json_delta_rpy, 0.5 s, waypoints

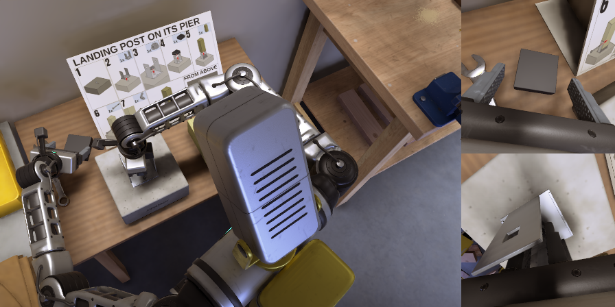R 443 29 864, 0 0 -100, 84 -54 0, 20. L 636 133 829, 44 -55 -71, -78 -62 0, 89. Base. Camera -3 219 1914, 26 -35 -90, -69 -72 7

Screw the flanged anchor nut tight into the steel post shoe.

{"right": {"position": {"x": -0.3, "y": 0.2, "z": -0.1}, "rotation": {"roll": 0.0, "pitch": 0.0, "yaw": 32.1}, "grip": 0.32}, "left": {"position": {"x": 0.1, "y": -0.2, "z": -0.1}}}
